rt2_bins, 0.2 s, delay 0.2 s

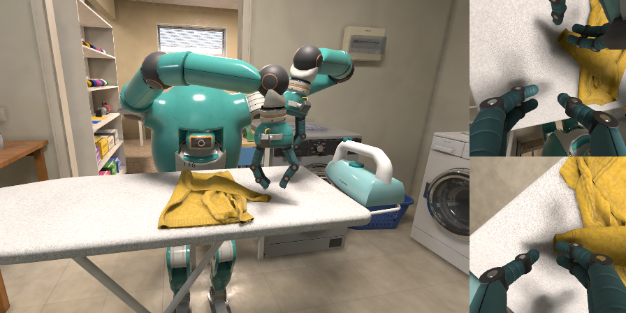R 553 136 933, 3 8 -100, -52 -85 -8, 24, tips 0 -21 146, 12 19 147, -12 20 147. L 443 193 996, -1 -24 -97, -7 -97 24, 28, tips 0 23 145, 12 -22 147, -12 -22 146. Camera 1115 -94 1165, -94 22 -28, 22 98 2

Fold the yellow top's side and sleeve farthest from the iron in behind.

0 130 120 137 130 129 137 207 128 128 128 128 128 128 128 128 128 128 128 128 128 128 128 200 128 128 128 128 128 128 128 128 128
